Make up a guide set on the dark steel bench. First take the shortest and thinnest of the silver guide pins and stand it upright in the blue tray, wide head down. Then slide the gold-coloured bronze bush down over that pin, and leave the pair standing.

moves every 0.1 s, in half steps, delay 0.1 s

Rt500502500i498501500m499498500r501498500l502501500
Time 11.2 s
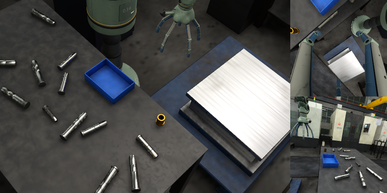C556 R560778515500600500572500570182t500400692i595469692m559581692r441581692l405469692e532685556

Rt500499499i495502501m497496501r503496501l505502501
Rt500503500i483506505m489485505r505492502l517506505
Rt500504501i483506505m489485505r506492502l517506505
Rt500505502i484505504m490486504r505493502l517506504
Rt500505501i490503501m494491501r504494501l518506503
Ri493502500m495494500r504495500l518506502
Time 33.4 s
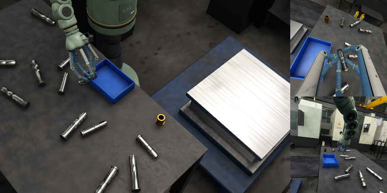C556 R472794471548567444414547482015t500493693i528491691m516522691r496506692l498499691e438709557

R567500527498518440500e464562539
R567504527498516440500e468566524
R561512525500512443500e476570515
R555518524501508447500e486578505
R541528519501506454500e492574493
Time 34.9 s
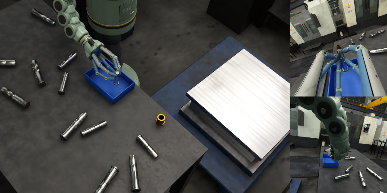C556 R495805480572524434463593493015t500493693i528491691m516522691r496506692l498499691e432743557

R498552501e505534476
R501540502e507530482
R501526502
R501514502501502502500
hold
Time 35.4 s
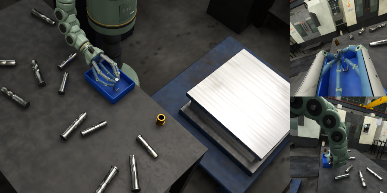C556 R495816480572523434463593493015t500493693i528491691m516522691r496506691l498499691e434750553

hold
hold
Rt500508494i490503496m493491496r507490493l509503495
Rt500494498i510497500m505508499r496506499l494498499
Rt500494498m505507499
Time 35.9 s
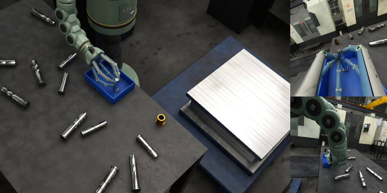C556 R495816480571524434463593493017t500492692i529490691m517523691r495507691l498499690e434750553

Rt500490500i511497500m506508500r495507501l492497501
Rt500489501i505499500m504506501r496505501l489496503
Rt500492501i499500500m501502501r496505501l489496502
Ri496501500m499499501r499502500l490497501
Ri496501500l494498500
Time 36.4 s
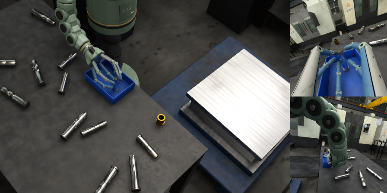C556 R495816480571524434463593494042t500478692i538488691m523532691r489516692l483495692e434750553

Rr501499500
hold
Ri499500500l499500500
hold
R498498501t500494500i491503500m495493500r494508500l494498500
R496480505t500489500i497501500m498497500r491513500l489496500
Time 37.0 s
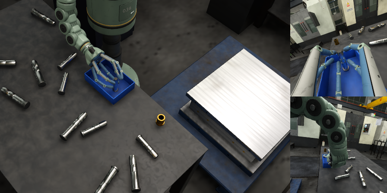C556 R495816480571524434463593494041t500476692i533489691m521529691r488517692l477493692e434749554

R492458509t500486500i503499500m501502500r490514500l487496500
R493434508503500500500t500491500i506498500
R502420496508502501500
R531434475518506504500
R559454452525510507500
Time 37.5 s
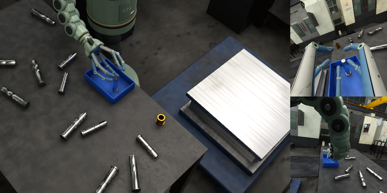C556 R496801479568530433461592502063t500462692i536488691m522530692r478530692l465488692e432733558

R575476437526512508500
R579492435526512508500
R580498433526514508500
R579500432526518508500
R579500432526520508500
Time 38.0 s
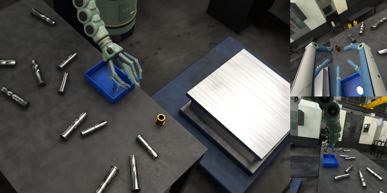C556 R516799462559550437457586528063t500462692i536488691m522530692r478530692l464488692e459718544

R577500433523520508500
R570498436519518509500
R563498444516516508500
R556496448515516507500
R554508455514514505500
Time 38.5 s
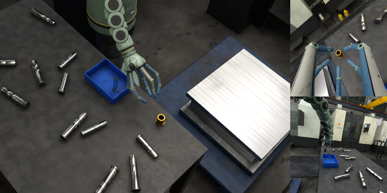C556 R533800447546566441456575550063t500462692i536488691m522530692r478530692l464488692e491712532

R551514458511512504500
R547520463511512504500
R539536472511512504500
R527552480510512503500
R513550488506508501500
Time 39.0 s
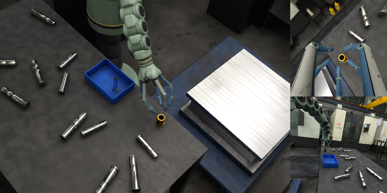C556 R543808439535575445459566563063t500462692i536488691m522530692r478531692l464488692e504721526

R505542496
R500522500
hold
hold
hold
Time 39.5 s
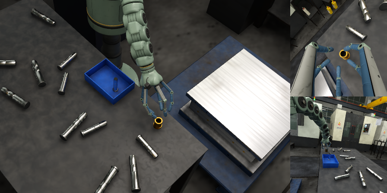C556 R544813438535576445460566564063t500462692i536488691m522530692r478531692l464488692e504726525

hold
hold
R499516496t500505500i496501500m497496500r503496500l504501500
R500534490t500505499i494502499m496494499r504494499l507502499
R500544493t500516496i479507494m487482494r513482494l521507494
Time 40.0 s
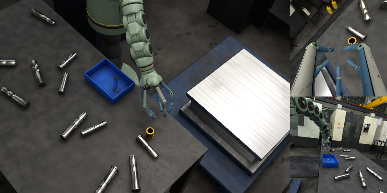C556 R544816437535576445460565564055t500466691i533489691m520527691r480527691l468490691e504729524

R500542497t500502499i498501499m498498499r502498499l503501499
R500532500t500496502i505498502m504505502r497505502l494498502
R500524500t500492502
R500514500
hold
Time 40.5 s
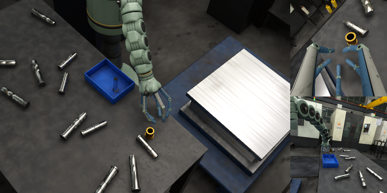C556 R544824437535576445460565564054t500467691i531490691m519527691r481526692l469490692e504735522

hold
hold
Rt500480502i494502502l506502502
Rt500481502i488504499l512504498
Rt500481501i487504497l514504497
Rt500481499i486505496l514505496
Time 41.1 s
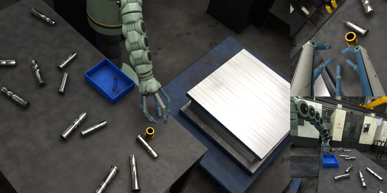C556 R544824437535576445460566564067t500446693i521493691m520527692r481526692l480493690e504735522

Rt500481499i488504497l512504498
Rt500487499i489504498l511504498
Ri489503498l511504497
Ri489503497l511504497
Ri489503497l510503497
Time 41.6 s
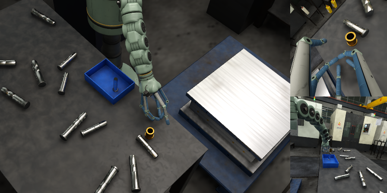C556 R544824437535576445460566564080t500427692i505498688m520527692r481526692l496499687e504735522

hold
hold
hold
Rl509503496
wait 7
R500482500t500513499i531490503m502503500r498503500l469490503
R499460498499502498500t500519499
R495442494496504498500t500517500
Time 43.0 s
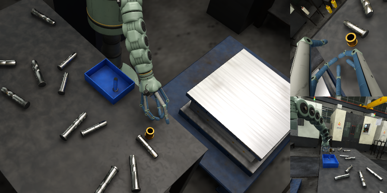C556 R543820437535575444461566564075t500440691i526491691m521529692r479529692l474491691e504732523

R488440484495506496500t500512501
R474460465495506496500t500512500
R462488448495506496500t500512500
R460506445495506496500t500501500i498501500m499498500r501499500l502501500
R467504452493506498500t500507498i487504497m492489497r508489497l513504497
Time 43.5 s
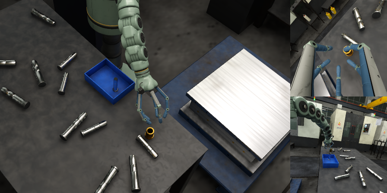C556 R536812426534571439466570563064t500458692i535489691m521529692r479529692l465489691e500732521

R474506465t500503500i500500501m500500499r500501500l500500501
R481502471t500505500i504499501m502503500l496499501
R490502483t500502501
Rm502502501
R500500500
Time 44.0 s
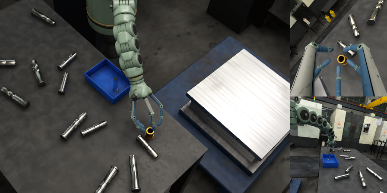C556 R532813420533570437467571562060t500463691i534489692m521529691r479529692l465489691e498739518

hold
R500504500t500502500i498501500m499498500r501498500l502501500
R501520502t500505498i492503498m496494498r505494498l507502498
R500534500t500502500i498501500m499499500r501498500l502501500
R500542500
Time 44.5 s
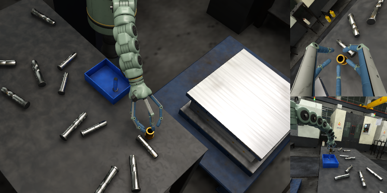C556 R532817420533570437467571562052t500467690i529490691m519526690r481526691l470490690e498742518

R502542499
R500534500
R500526500
R500512500
hold
